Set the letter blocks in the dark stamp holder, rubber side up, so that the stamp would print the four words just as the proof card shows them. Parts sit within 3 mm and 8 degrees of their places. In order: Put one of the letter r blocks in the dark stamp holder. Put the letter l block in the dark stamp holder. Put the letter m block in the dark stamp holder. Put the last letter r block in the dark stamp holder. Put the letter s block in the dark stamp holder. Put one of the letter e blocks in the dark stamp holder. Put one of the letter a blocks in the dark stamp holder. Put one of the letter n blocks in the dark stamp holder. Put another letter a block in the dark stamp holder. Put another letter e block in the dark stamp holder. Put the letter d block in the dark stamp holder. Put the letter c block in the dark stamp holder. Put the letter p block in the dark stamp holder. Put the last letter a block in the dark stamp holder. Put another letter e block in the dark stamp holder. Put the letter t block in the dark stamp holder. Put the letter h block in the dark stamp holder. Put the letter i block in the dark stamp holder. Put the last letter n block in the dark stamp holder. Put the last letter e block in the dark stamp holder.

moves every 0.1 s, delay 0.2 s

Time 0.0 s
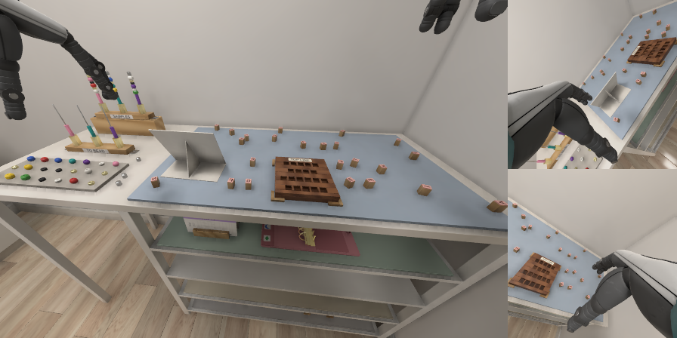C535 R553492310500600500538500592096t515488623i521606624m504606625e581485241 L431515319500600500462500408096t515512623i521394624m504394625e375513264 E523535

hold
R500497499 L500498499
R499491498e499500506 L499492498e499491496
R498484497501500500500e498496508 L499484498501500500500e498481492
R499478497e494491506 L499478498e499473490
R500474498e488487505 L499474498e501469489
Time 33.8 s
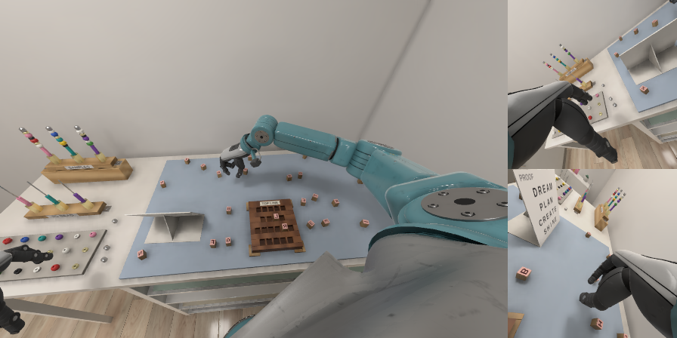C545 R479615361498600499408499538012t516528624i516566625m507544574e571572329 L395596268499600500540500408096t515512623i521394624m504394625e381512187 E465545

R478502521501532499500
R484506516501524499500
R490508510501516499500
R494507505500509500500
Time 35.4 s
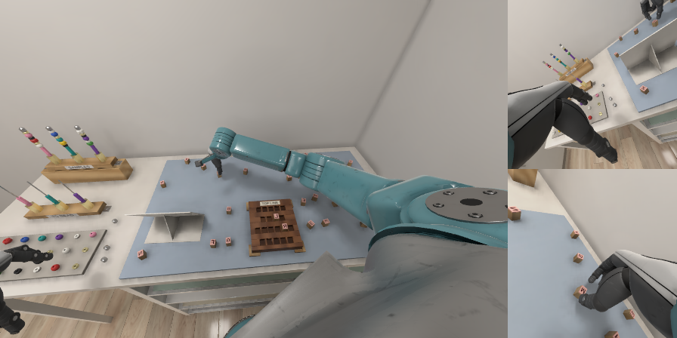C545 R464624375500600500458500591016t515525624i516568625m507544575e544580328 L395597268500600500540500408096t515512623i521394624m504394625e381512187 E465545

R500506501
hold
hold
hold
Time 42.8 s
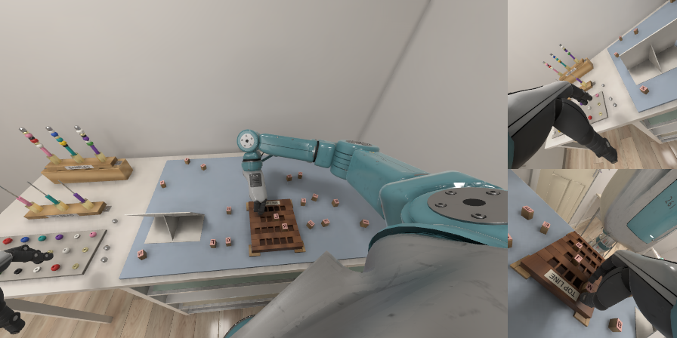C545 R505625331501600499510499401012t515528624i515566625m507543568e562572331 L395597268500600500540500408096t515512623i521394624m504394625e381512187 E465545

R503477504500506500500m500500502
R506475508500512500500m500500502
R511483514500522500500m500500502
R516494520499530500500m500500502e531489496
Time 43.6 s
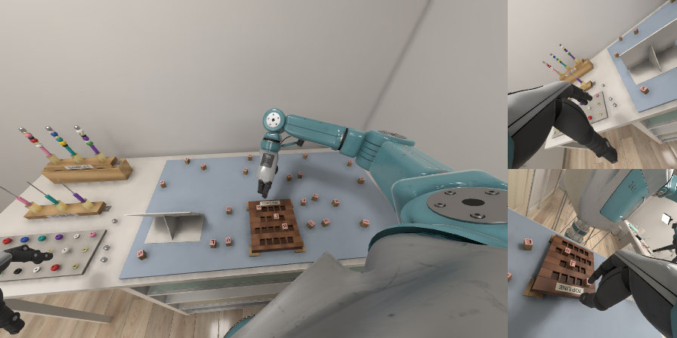C545 R512614341501600498457499410012t515528624i515566625m506543573e577565330 L395596268500600500540500408096t515512623i521394624m504394625e381512187 E465545

R521500526501542500500
R521500527500542500500
R521500527500542500500
R520500527501542500500
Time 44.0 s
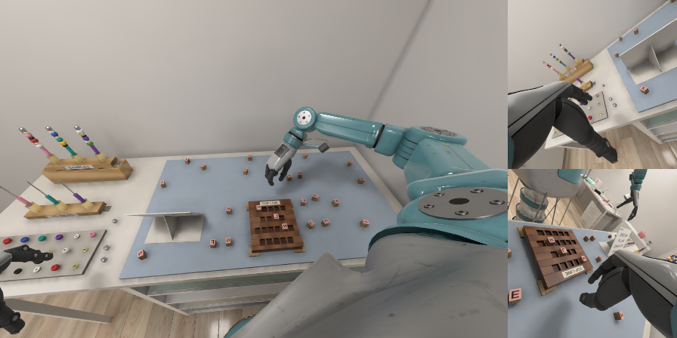C545 R521614353500600498412499453012t515528624i515566625m506543574e593558324 L395597268500600500540500408096t515512623i521394624m504394625e381512187 E465545

R521500526501542500500
R521500526500542500500
R521500526500542500500
R520501527501542500500
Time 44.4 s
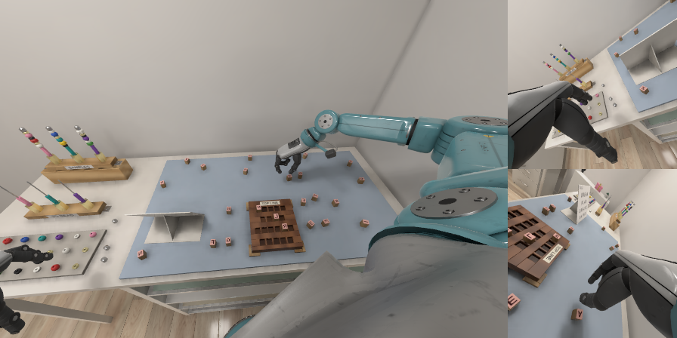C545 R531614365500600499401500515012t515528624i515566625m506543574e603549317 L395597268500600500540500408096t515512623i521394624m504394625e381512187 E465545

R520500526501542500500
R520500526500542500500
R520500527500543500500
R520500527500543500500
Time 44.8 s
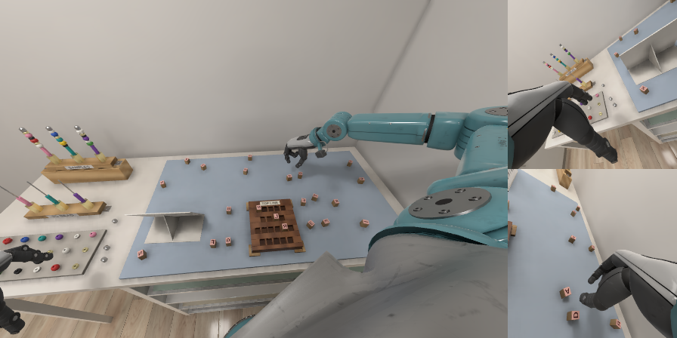C545 R540615376500600499429500570012t515528624i515566625m506543574e607543314 L395597268500600500540500408096t515512623i521394624m504394625e381512187 E465545

R521500527500543500500
R521500528500544499500
R521500528500544499500
R520500527500543499500e478522516
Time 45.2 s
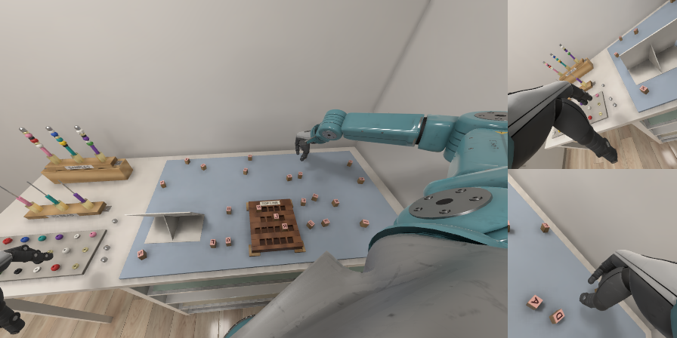C545 R549615388499600499485500599012t515528624i515566625m506543574e606546315 L395597268500600500540500408096t515512623i521394624m504394625e381512187 E465545

R519500524500539499500
R516501521500535499500
R513505516500528499500
R509508512499520499500
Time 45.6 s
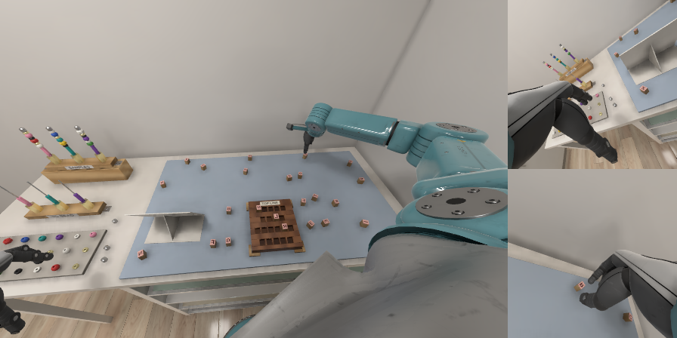C545 R557615399499600500543500590012t515528624i515566625m506543574e597555321 L395597268500600500540500408096t515512623i521394624m504394625e381512187 E465545

R505508507499512499500
R502506503500506500500
R501505500500503500500
R500503500
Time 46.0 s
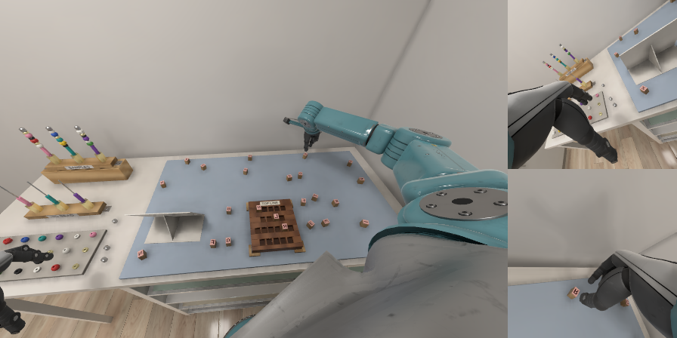C545 R561617404500600500565501576012t515528624i515566625m506543574e589561326 L395597268500600500540500408096t515512623i521394624m504394625e381512187 E465545

hold
hold
hold
R499507501t500498500i500502500
R498515503501500499500
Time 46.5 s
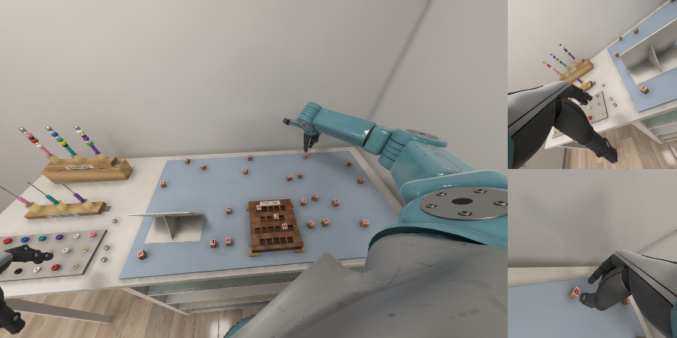C545 R561618404500600500567501574012t515528624i515566625m506543574e588562326 L395597268500600500540500408096t515512623i521394624m504394625e381512187 E465545

R497519502
R498518501
R499515501
R500512501
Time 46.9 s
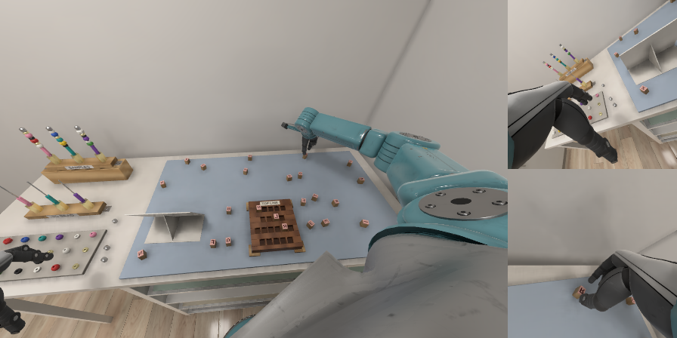C545 R560624404501600500567499574015t515526624i515568625m506543574e586564326 L395597268500600500540500408096t515512623i521394624m504394625e381512187 E465545

hold
hold
hold
R500500500t501505500i500496500
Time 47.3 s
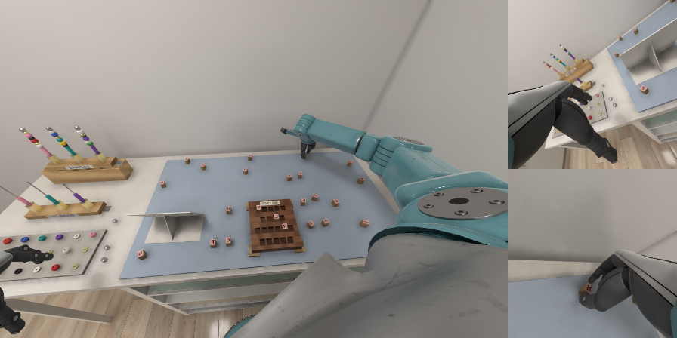C545 R560629405501600500567499574015t515526624i515568625m506543574e584566326 L395597268500600500540500408096t515512623i521394624m504394625e381512187 E465545

hold
Rt500505500i500496500
Rt500504500i500495500
Rt500504500
Rt500504500i500495500
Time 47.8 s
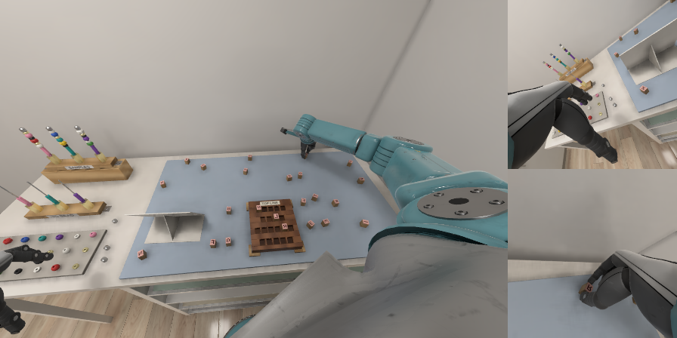C545 R560629405500600500567499574009t515530624i515565625m506543574e584566326 L395597268500600500540500408096t515512623i521394624m504394625e381512187 E465545

Rt500503499i500497499
Rt501508497i502491497m500500498
Rt501514495i502486495m500500497
Rt501515495i502486495m500500497
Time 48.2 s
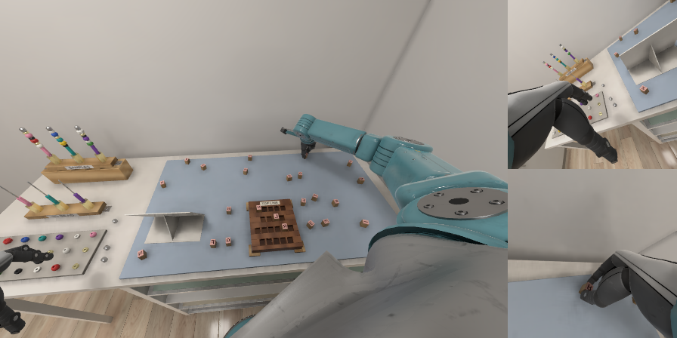C545 R560628405500600500567499574005t515532625i515562626m506543574e584566326 L395597268500600500540500408096t515512623i521394624m504394625e381512187 E465545

R500496500t501515495i502485495m500500497
R500489500m500500497
R499487498500497500500m500500497
R498492495500493500500m500500497
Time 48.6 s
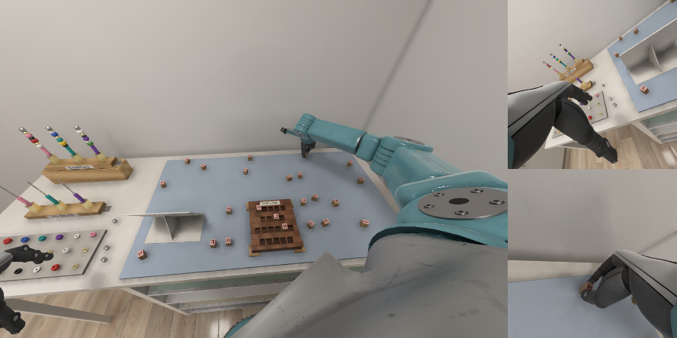C545 R560627405500600500567499575004t515533624i515561625m507543570e584566326 L395597268500600500540500408096t515512623i521394624m504394625e381512187 E465545

R495497490500485500500
R492499485500477500500m500500497
R490498481499471500500
R489496478499467500500
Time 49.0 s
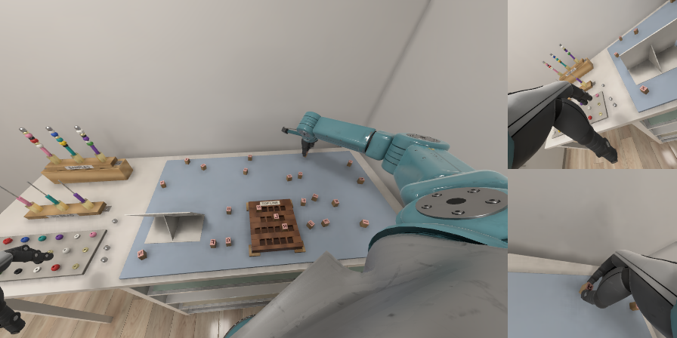C545 R558624402501600501553499585004t515533624i515561625m507544567e589563324 L395597268500600500540500408096t515512623i521394624m504394625e381512187 E465545

R488493477500464501500m500501498
R487491477500464501500
R487491477500464500500
R487493477499463500500
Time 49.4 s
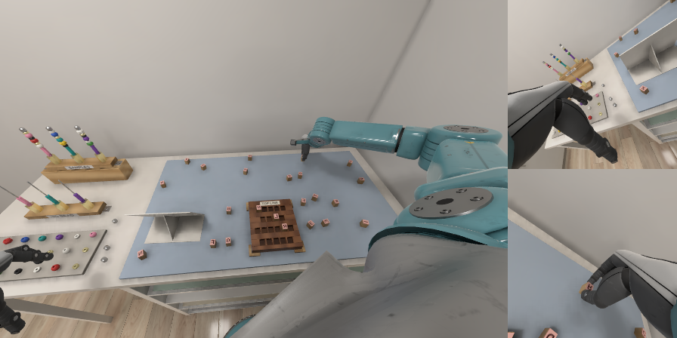C545 R553622392500600501506499600004t515533624i515561625m507544564e601554318 L395597268500600500540500408096t515512623i521394624m504394625e381512187 E465545

R487496477499463501500
R488498477499464501500
R488499477500464500500
R488500477500464500500
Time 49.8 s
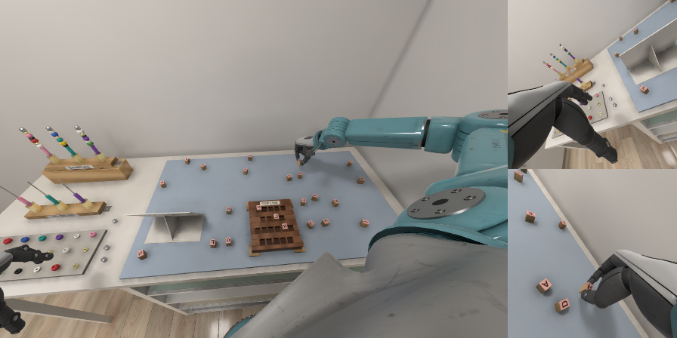C545 R548619382500600500453500588004t515533624i515561625m507545563e607544314 L395597268500600500540500408096t515512623i521394624m504394625e381512187 E465545

R487500478500464501500
R487500478500463501500
R487500478500463501500
R486499477499463500500
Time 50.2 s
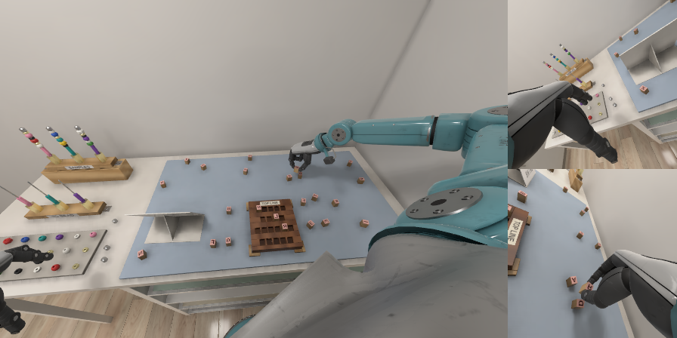C545 R542619372500600501414500551004t515533624i515561625m507545563e608542313 L395597268500600500540500408096t515512623i521394624m504394625e381512187 E465545

R486499477500463500500
R487500477500463500500
R488498477500463500500
R488494477500464500500e487512511
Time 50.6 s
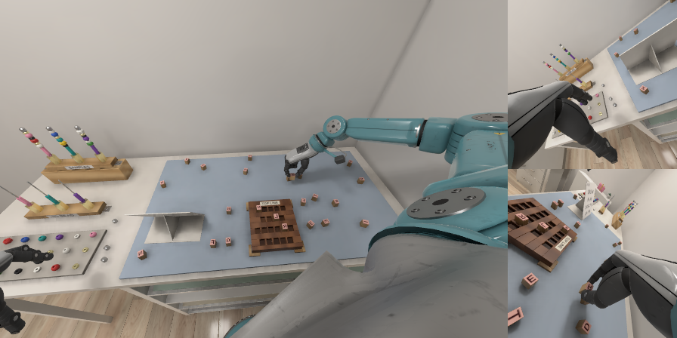C545 R536619362499600501400499499004t515533624i515561625m507545563e606546315 L395597268500600500540500408096t515512623i521394624m504394625e381512187 E465545

R487493477500464500500
R487494477500463500500
R488497477499463499500
R487499477499464499500
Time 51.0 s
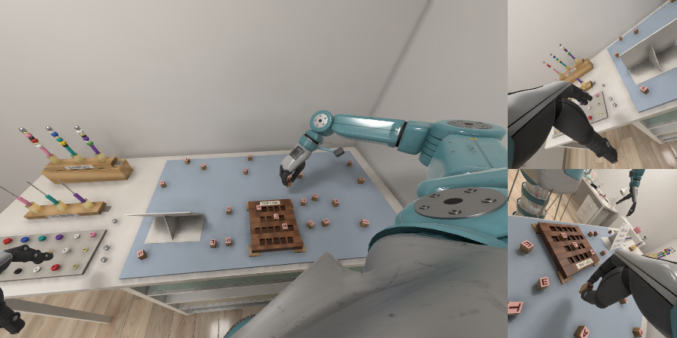C545 R531617352499600501416499446004t515533624i515561625m507545563e600552319 L395597268500600500540500408096t515512623i521394624m504394625e381512187 E465545

R487500477500464500500
R487500477500464500500
R488500478500466499500
R489501480500469499500
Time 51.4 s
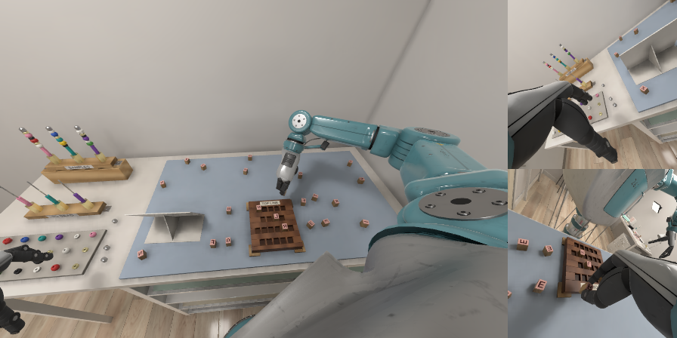C545 R526616341499600500457500410004t515533624i515561625m507545563e591559324 L395597268500600500540500408096t515512623i521394624m504394625e381512187 E465545

R491500483500474500500
R493500487500480500500
R495502491499487500500
R498505495499493500500
